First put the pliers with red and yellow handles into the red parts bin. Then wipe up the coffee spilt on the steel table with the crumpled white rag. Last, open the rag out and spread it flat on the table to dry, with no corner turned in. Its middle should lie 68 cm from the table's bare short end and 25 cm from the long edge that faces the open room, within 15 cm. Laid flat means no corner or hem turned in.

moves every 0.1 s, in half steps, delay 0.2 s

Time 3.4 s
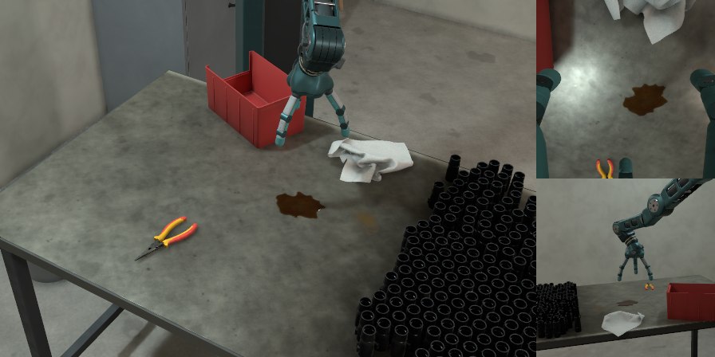C538 R531717580500600500524500403148t500416653i573542653m427542653e534635624

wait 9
R499498498500498500500
R491494496500490500500
R481486491500480500500
R470480485500472500500
R464476479500464500500
R464474479500460500500
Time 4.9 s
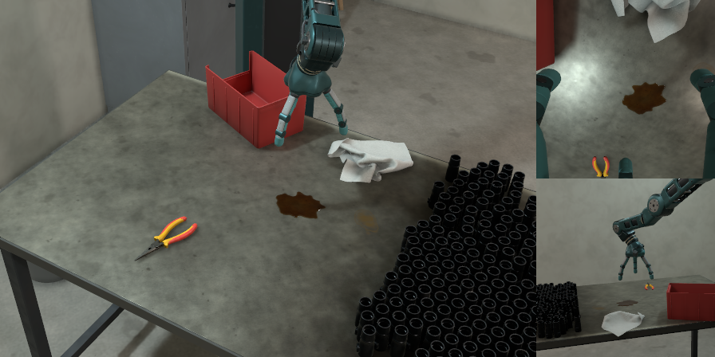C538 R529716578500600500534500406148t500416653i573542653m427542653e533635624

R463474480500460500500
R463474480501462502500
R463474480499462503500
R464474479498460501500
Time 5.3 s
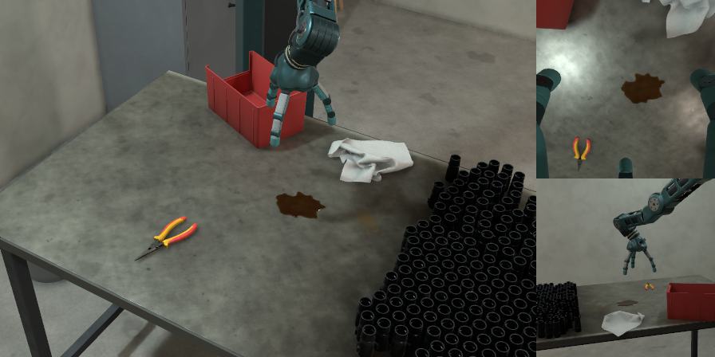C538 R521710574501600500559500419148t500416653i573542653m427542653e531634623

R463476480500460500500
R462474479500460500500
R463472477500460500500
R464474479500460500500
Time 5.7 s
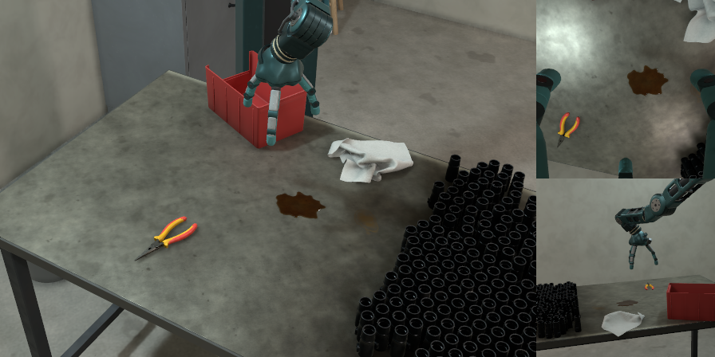C538 R513705570500600500580500440148t500416653i573542653m427542653e529635624

R463474480498462501500
R463474480498462501500
R463474480500460500500
R463474480500460500500
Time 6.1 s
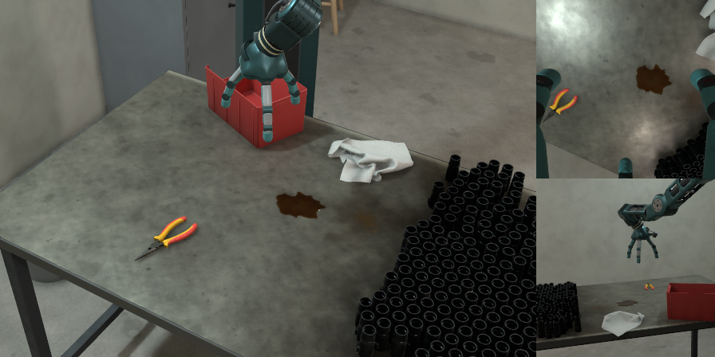C538 R505699565500600500594500465148t500416653i573542653m427542653e526636625

R463474480500462500500
R464474479498462501500
R463474477498460501500
R464476479500460500500
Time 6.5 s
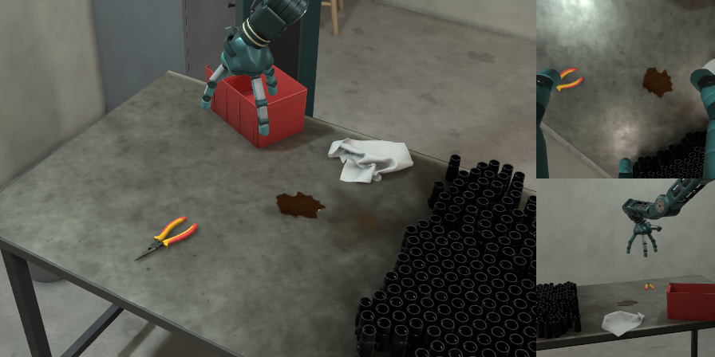C538 R497693561501600500600500493148t500416653i573542653m427542653e523636625

R462474479500460500500
R462472479498460501500
R463472480498460501500
R463474480500462500500
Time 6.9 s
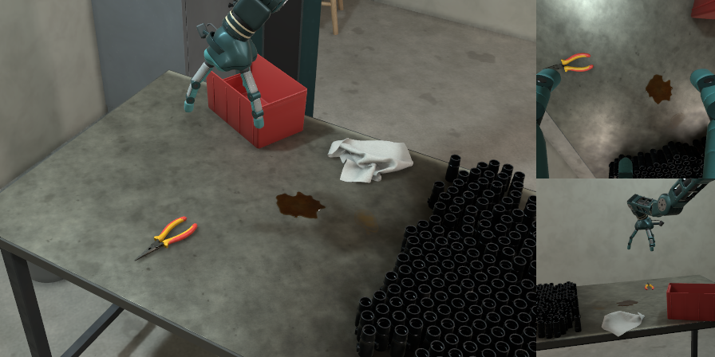C538 R489688556500600500597500523148t500416653i573542653m427542653e518634625

R463474480500462500500
R463474480500460500500
R463474480500460500500
R462474479500460500500
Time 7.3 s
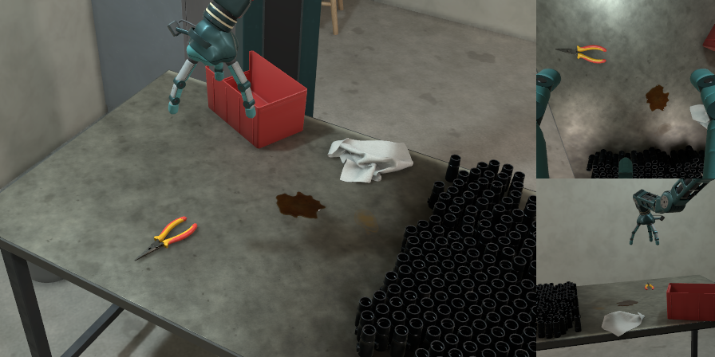C538 R481682552500600500587500550148t500416653i573542653m427542653e513631624

R464474479498462501500
R472478484497470499500
R479486489500478500500
R487492494500488500500
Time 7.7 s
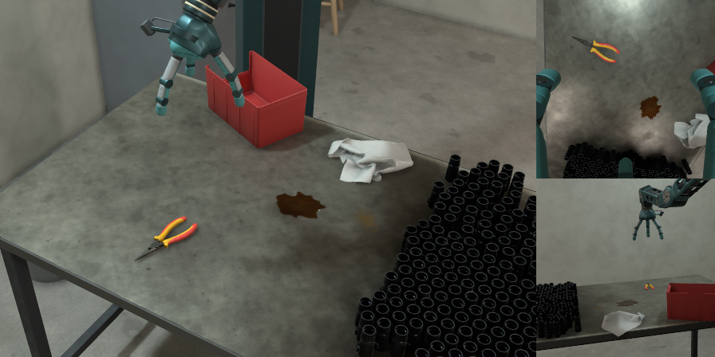C538 R473677548500600500569500572148t500416653i573542653m427542653e507625622

hold
hold
hold
hold
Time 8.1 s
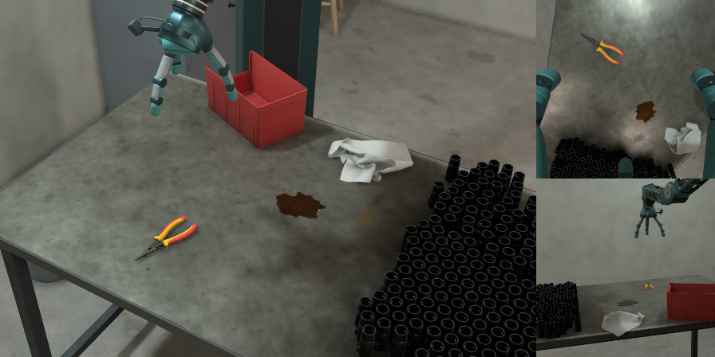C538 R471675547500600500563500577148t500416653i573542653m427542653e505623622

R502504499
R502514499e500516500
R500524500e500528500
R501532502e501538502
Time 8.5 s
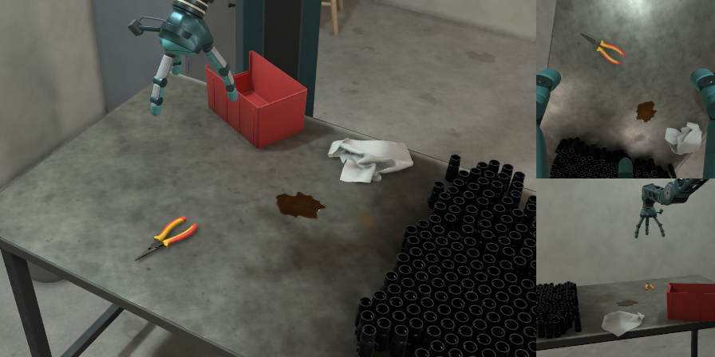C538 R471676547500600500564500577148t500416653i573542653m427542653e505624622

R500538500e500540500
R500550500e500546500
R500556500e500546500
R500552500e500546500
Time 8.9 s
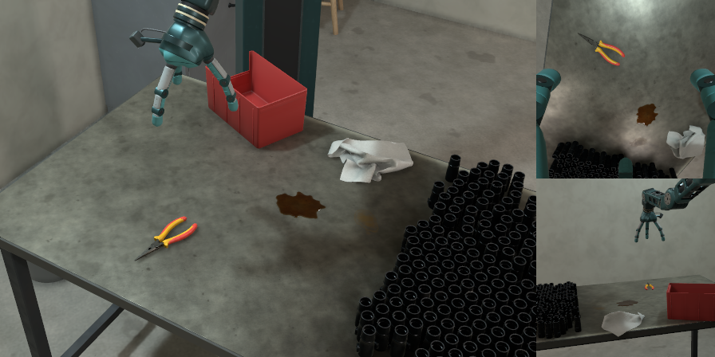C538 R471684547500600500564500577148t500416653i573542653m427542653e505633622

R500548500e500546500
R500546500e500546500
R500544500e500544500
R500544500e500544500
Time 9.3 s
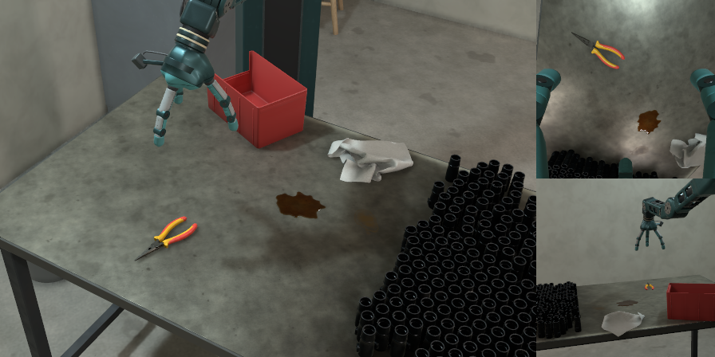C538 R471695547500600500564500577148t500416653i573542653m427542653e505643622

R500544500e500544500
R500542500e500544500
R500542500e500544500
R500544500e500544500
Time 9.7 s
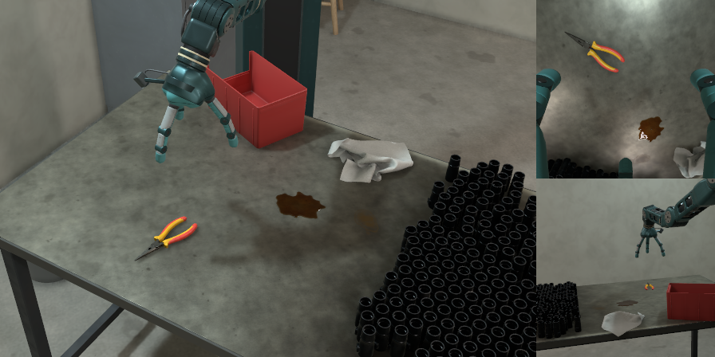C538 R471705547500600500564500577148t500416653i573542653m427542653e505652622

R500544500e500544500
R500544500e500546500
R500542500e500546500
R500546500e500546500
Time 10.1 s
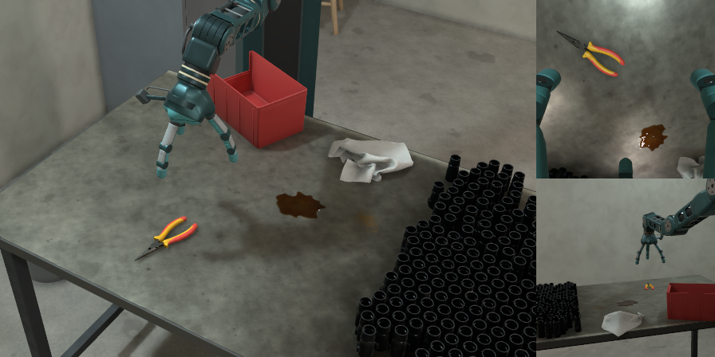C538 R471714547500600500564500577148t500416653i573542653m427542653e505662622

R500546500e500546500
R500544500e500546500
R500544500e500546500
R502546499e500546500
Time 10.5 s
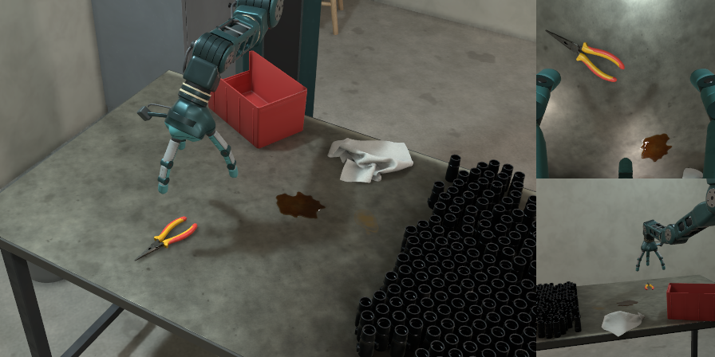C538 R471724547500600500564500577148t500416653i573542653m427542653e505671622

R502544499e501546502
R500538500e500546500
R500530500e500542500
R501522502e500530500
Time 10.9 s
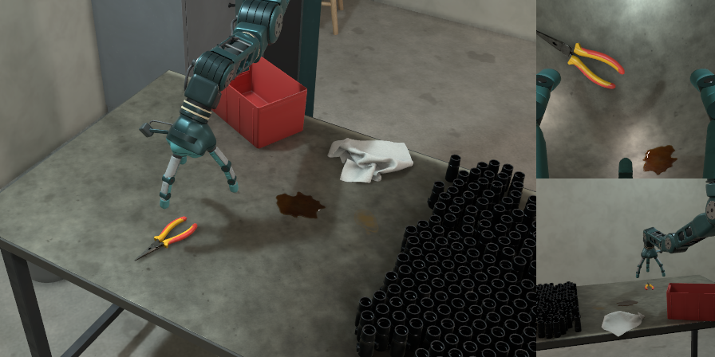C538 R471733547500600500564500577148t500416653i573542653m427542653e505681622

R500512500e500512500
hold
hold
hold
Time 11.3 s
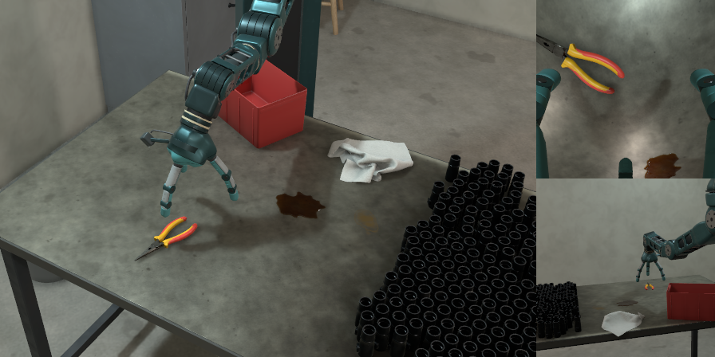C538 R471737547500600500564500577148t500416653i573542653m427542653e505685622

R497518502498498501500
R492536502498496501500
R489552502498494501500
R488556500497494502500
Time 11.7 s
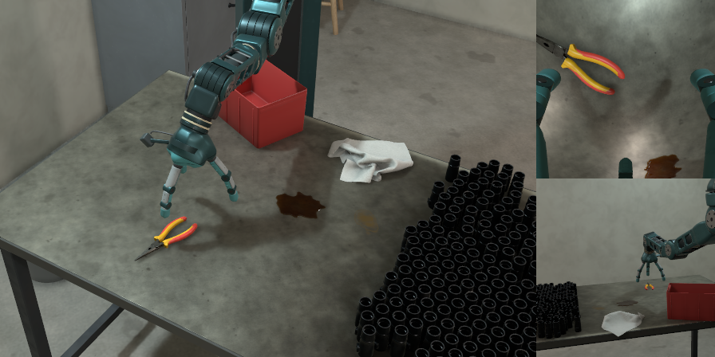C538 R470740547500600499563501578148t500416653i573542653m427542653e505686623

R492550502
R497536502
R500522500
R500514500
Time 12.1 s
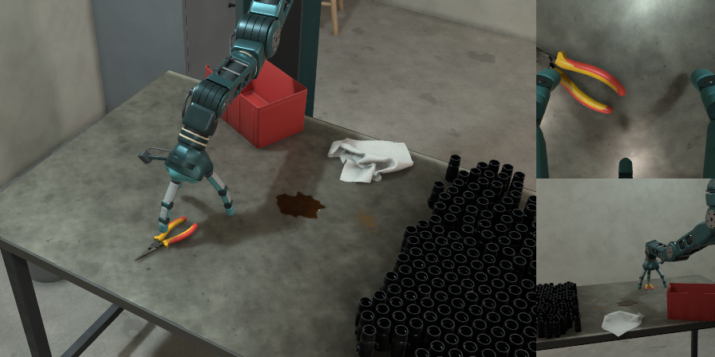C538 R468750547499600498560502580148t500416653i573542653m427542653e504687623

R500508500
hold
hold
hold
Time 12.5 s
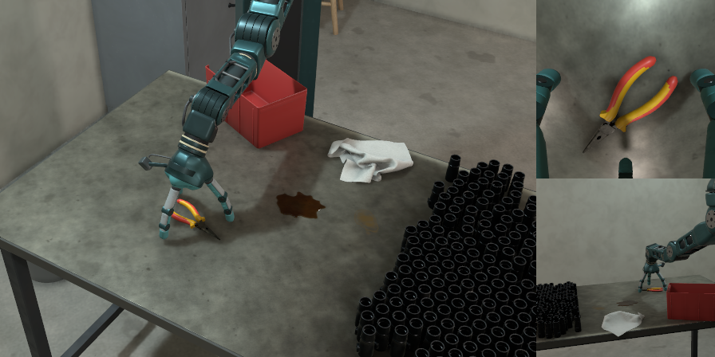C538 R468753547499600498561502580148t500416653i573542653m427542653e504686623

R500470500t500505500i495497500m505497500
R500444500t500511500i491495500m509495500
R500454500t500511500i490494500m510494500
Rt500509500i491495500m509495500
